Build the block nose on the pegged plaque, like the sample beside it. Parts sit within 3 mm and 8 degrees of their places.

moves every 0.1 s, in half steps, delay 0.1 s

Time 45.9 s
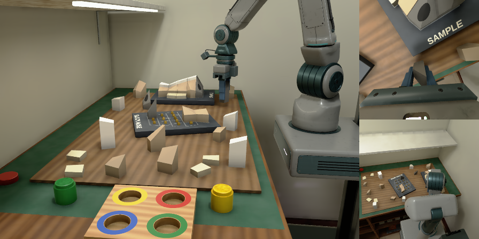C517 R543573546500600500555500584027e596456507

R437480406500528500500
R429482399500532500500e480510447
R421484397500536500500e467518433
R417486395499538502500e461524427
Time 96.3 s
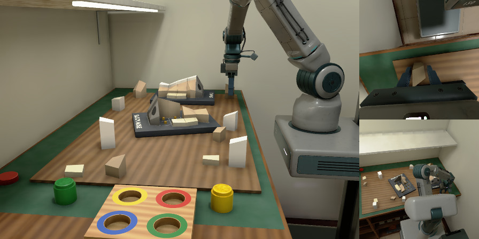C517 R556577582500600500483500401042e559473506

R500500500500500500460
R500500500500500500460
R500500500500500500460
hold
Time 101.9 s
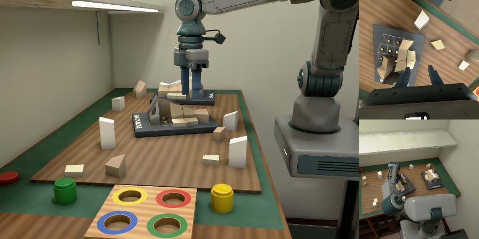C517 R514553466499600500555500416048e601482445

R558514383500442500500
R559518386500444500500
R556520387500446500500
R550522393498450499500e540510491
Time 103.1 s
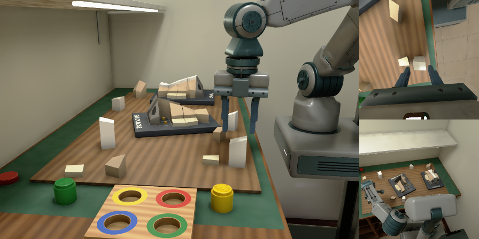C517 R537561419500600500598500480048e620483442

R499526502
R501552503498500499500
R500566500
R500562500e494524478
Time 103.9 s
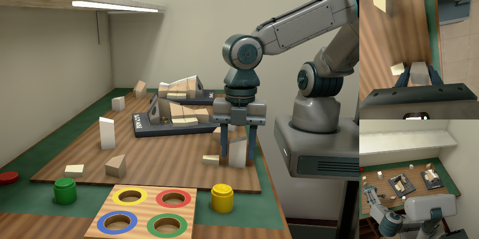C517 R537577419500600499598500479048e618489437

hold
R500500500
R500500500500500500460
R500500500500500500460
R500500500500500500463
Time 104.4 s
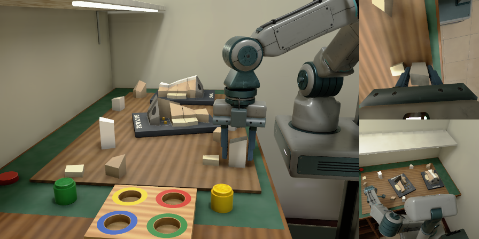C517 R537577419500600499598500479037e618489437

hold
R500498500
R500488500
R499478502500496500500
R495472513500482500500
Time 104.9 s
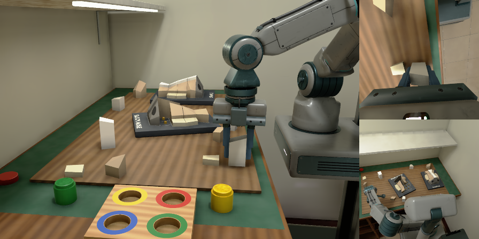C517 R537575419500600499598500480037e618488438

R489470526500466500500
R483470538500448500500
R479470545500436500500e478462538
R476474553500426500500e473460542
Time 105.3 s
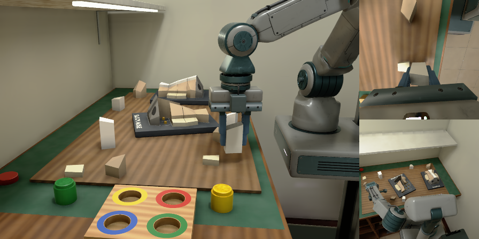C517 R533569426500600499599500515037e614481445

R474476557500418500500e469456549
R471478562500412500500e464456555
R469480565500408500500e463458560
R467480569500406500500e462462561
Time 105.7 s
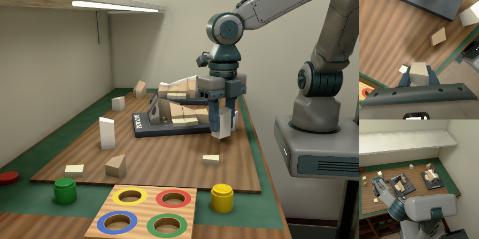C517 R527564439500600499571500570037e607472456

R466480571500404500500e462466561
R466482571500404500500e465470561
R466482571500404500500e466476559
R465482572499404502500e468480555
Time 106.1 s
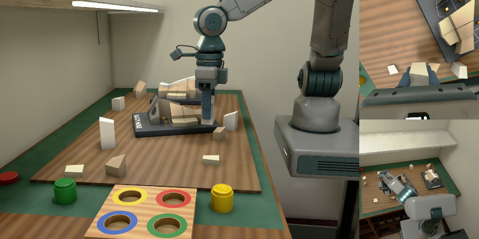C517 R520560454500600499509501600037e599465469

R463484573499404502500
R465484572502404501500
R466484571502404501500
R467486569502404501500
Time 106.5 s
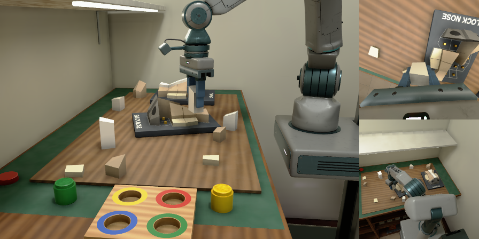C517 R513557469500600499443500582037e593462480

R467488566500406500500e476498530
R469490563500410500500e476500525
R471490559502414501500e476500525
R473492556502420501500e477500524
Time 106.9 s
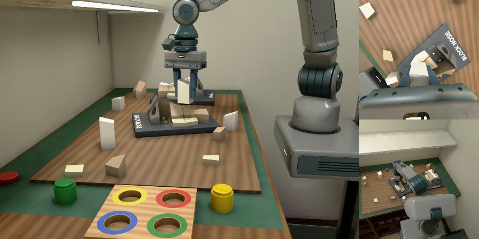C517 R506555483500600500405500530037e587462486

R474494550500428500500e479502520
R480498539500440500500e479502516
R485500530500454500500e484502512
R490500517499474502500
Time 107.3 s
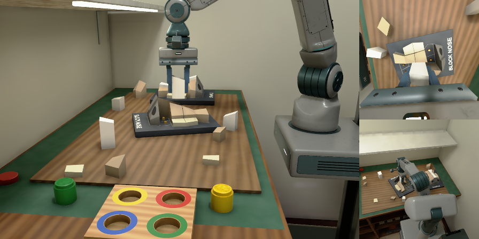C517 R502554492500600500401500486037e583462490

hold
R500500500500498500500
hold
hold
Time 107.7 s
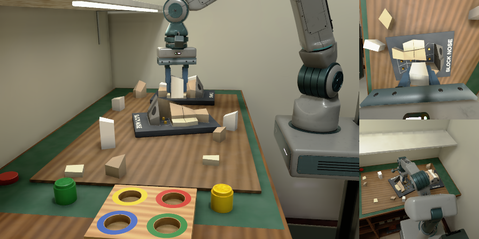C517 R501555492500600499402499481037e583462490

R501508503
R501516503
R500520500
R498516499
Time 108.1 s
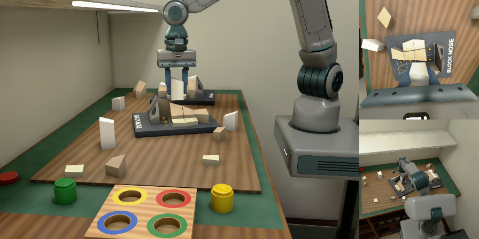C517 R501557493500600499402500482037e582463490

R500510500
hold
hold
hold
R496504500
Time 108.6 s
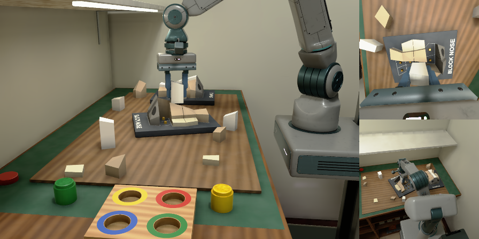C517 R501559493500600499402499482037e581463489

R493508500
R493512500
R497516501
R498538499
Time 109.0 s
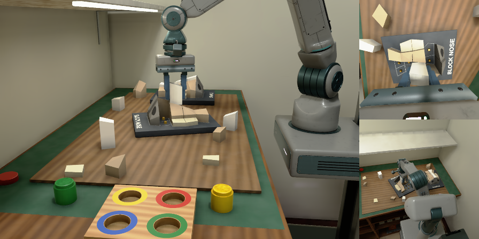C517 R500561493500600499402499482037e579464488

R499560497
R499552497
R500530500
R502514501500500500500
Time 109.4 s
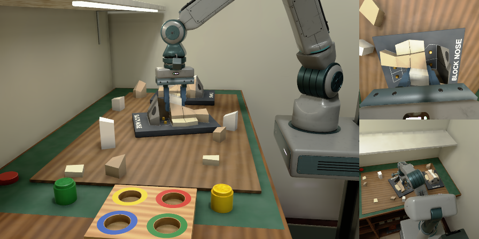C517 R500570492500600500402500482037e575467487

R500512500
R500506500
hold
hold
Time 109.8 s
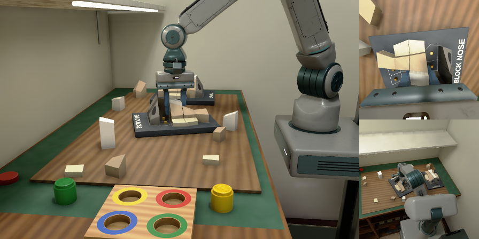C517 R500572492500600500402500482037e574467486

R500502500500500500523
hold
hold
hold
hold
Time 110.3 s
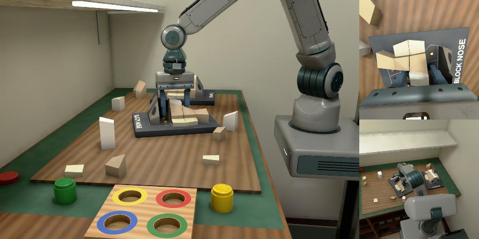C517 R500572492500600500402500482060e574467486

hold
R500480500
R500458500e520490502
R499440502
R499434502500502500500
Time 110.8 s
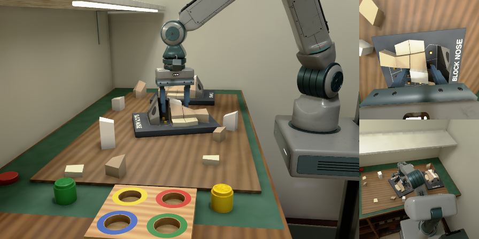C517 R500567492500600500402500482060e577465487

R497432512501510503500
R495440525501522505500
R493466549501538505500
R488498574501552503500
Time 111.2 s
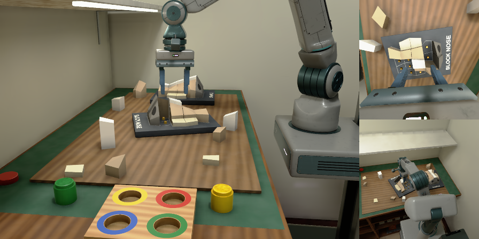C517 R499554496497600500400497493060e582462491

R476526594501566503500e462518494
R463540604501576503500e440532488
R454548608501582503500e423542490
R449550613500588504500e413552498
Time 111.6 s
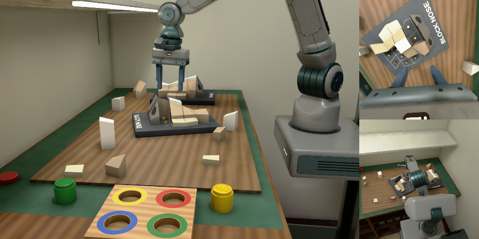C517 R493559516496600503409495542060e571468489

R444548613500592504500
R443542615497594505500
R444532618496594507500
R449524621496594507500e418570543
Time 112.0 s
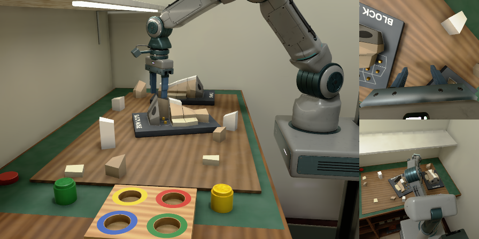C517 R481568540495600504455494589060e551482494

R454518619495594504500
R463516617494592503500
R473510611495588501500
R482504600494580499500
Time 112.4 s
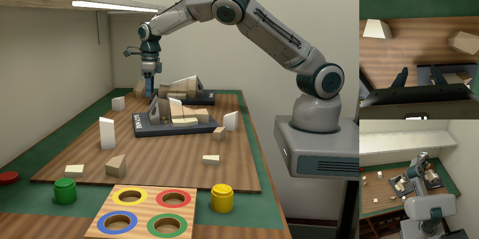C517 R472572565496600503521498598060e537496507

R484504581493568496500
R486504564494554494500
R492504534497530498500
R497502512498510499500
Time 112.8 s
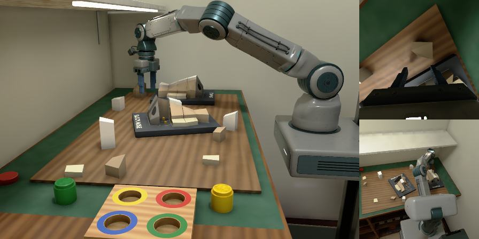C517 R469573581500600500562500578060e532506520

R500498500
Re499504495
hold
hold
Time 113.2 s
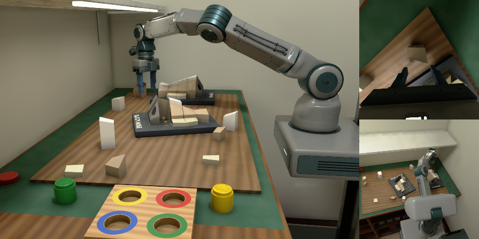C517 R469573581500600499563501577060e532506520

R492502502502500501500
R482506508
R463516525
R451522541
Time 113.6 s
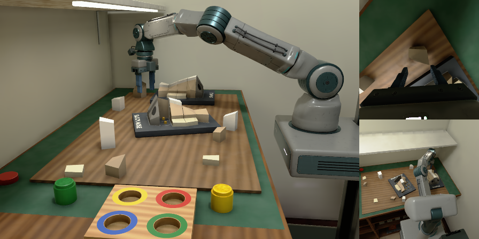C517 R466574582500600500563500577060e530510524

R460522537
R476512521
R490502506
R496502502
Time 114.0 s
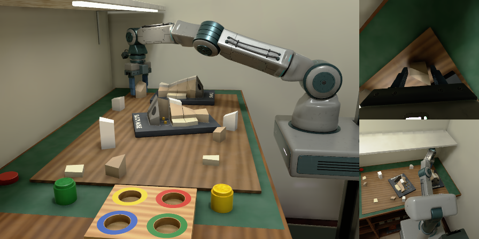C517 R459577588500600500563500577060e529519535

hold
hold
R500498500500500500460
R500498500500500500460
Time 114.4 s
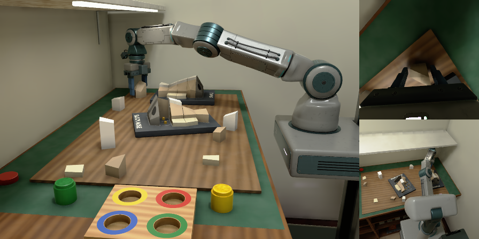C517 R459578588500600500563500577045e529519535

R500500500500500500460
R500500500500500500490
R500498500500500500490
R500488500500500500490
R502480497501498503500
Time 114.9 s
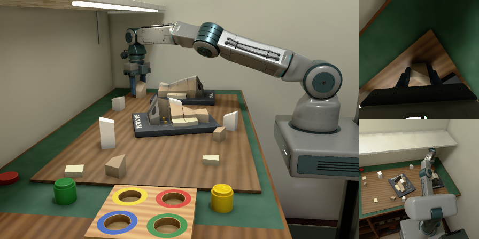C517 R459577588500600500563500577045e529519535

R507478481502492508500
R512482459506484513500
R518484437509478517500e517422390
R522486425511474518500e528420387
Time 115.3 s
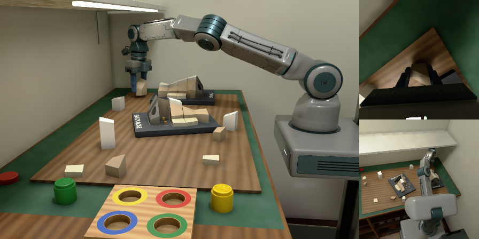C517 R460573583492600502557502582045e532507520

R527480414510470515500e542420395
R531474407510468510500e552424405
R536476398509468505500e556434415
R540482394507468500500e558442420
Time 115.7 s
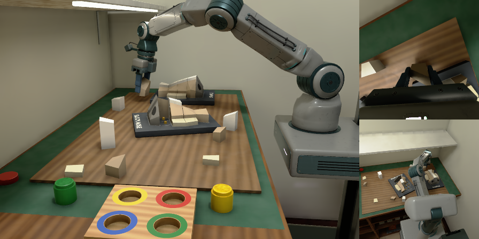C517 R466569564481598507537501593045e542491500

R547488391506470494500e558450427
R550490388503470490500e560456435
R553484388502472489500e562460441
R553476388501472487500e565462447
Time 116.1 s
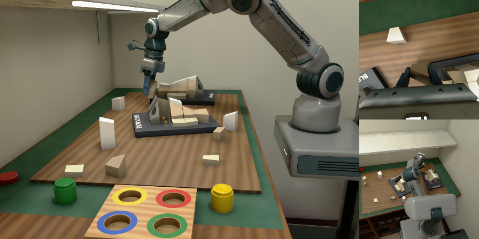C517 R476567541483598506516496599045e555481486

R551464387501472487500e565464455
R547454386499474486500e567468460
R542448383499478486500e561472466
R536448382498480487500e555478472
